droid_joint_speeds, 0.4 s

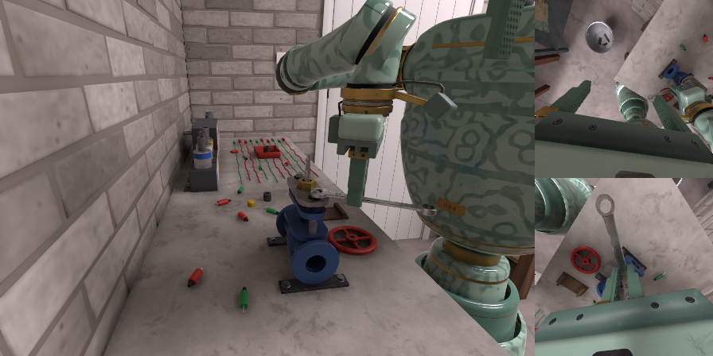R joints 98 8 -81 89 -135 121 93, 474 21 167, 0 0 -100, 81 58 0, 13. L joints 133 39 -99 86 162 -131 95, 512 232 356, 0 0 -100, 0 -100 0, 110. Torso joints 269. Base. Camera 771 287 334, -45 -82 -35, -87 48 0

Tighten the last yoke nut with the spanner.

[-0.05, -0.10, 0.08, -0.22, -0.14, 0.07, 0.62, 1.00, 0.00, 0.01, 0.00, 0.01, 0.00, 0.00, 0.00, 0.00, 0.000, 0.000, 0.000, 0.000]
